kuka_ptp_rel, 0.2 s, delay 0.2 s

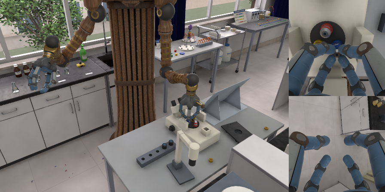R joints -87 -41 104 133 29 -91 110, 622 -520 468, 67 -21 -71, -20 -98 10, 50, tips 0 -35 179, 35 0 179, 0 35 179, -35 0 179. L joints 34 1 -18 112 0 -113 151, 509 365 151, 0 0 -100, 97 -23 0, 16, tips 0 18 179, 18 0 179, 0 -18 178, -18 -1 179. Torso joints 581. Base. Camera 1730 33 1073, -85 2 -52, 4 100 -2

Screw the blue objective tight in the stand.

R: GRIP(50.0)
L: PTP_REL {A1 -0.18, A2 -0.19, A3 0.26, A4 0.15, A5 -0.07, A6 0.15, A7 -17.85}
L: GRIP(1.4)
L: SET_index({index_x 1.0, index_y -0.2, index_z 0.6})
